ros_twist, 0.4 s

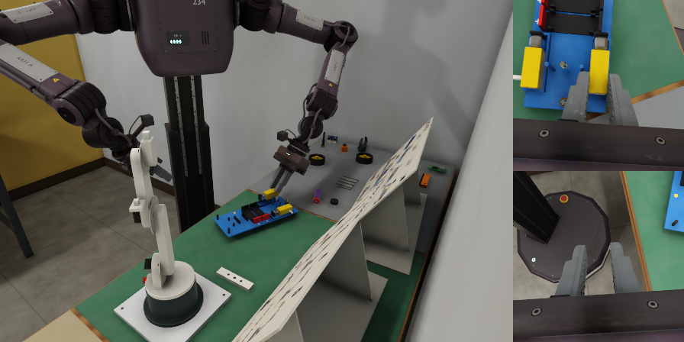R 319 -137 147, -30 57 -76, 89 46 -1, 23. L 366 181 67, 10 -57 -82, -99 -17 0, 18. Base. Camera 1122 -178 546, -83 33 -45, 36 93 0

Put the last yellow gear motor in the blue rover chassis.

right_twist: {linear: {x: -0.001, y: 0.000, z: 0.000}, angular: {x: 0.00, y: 0.00, z: 0.00}}
right_gripper: {position: 0.023}
left_twist: {linear: {x: 0.000, y: -0.002, z: -0.003}, angular: {x: -0.02, y: 0.00, z: 0.00}}
left_gripper: {position: 0.009}
cmd_vel: {linear: {x: 0.000, y: 0.000}, angular: {z: 0.000}}
